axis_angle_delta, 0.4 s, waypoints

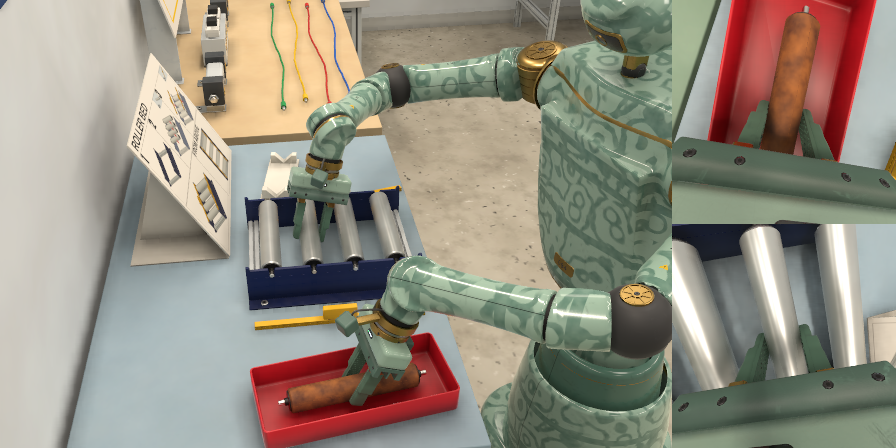R 602 -202 58, 31 18 -93, 93 -24 26, 37. L 654 160 25, 43 -5 -90, -11 -99 1, 37. Camera 936 872 879, -28 -77 -58, -94 35 -2

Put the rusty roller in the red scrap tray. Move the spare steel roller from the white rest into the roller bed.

right position: 0.0 0.0 -0.2; rotation: -0.25 0.97 -0.01 0.5; gripper: 5.8
left position: -0.1 0.0 -0.3; rotation: 0.20 -0.98 -0.04 0.4; gripper: 5.7
